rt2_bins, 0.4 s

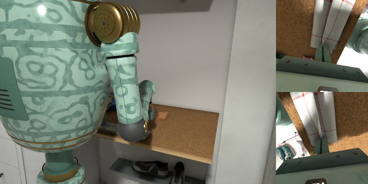R 343 -168 16, 1 1 -100, 100 9 1, 3. L 328 63 27, 7 0 -100, -99 -8 -7, 2. Base. Camera -430 -580 440, 84 48 -25, 50 -86 1

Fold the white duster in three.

0 128 128 128 128 128 128 246 123 127 120 126 141 128 248 128 128 128
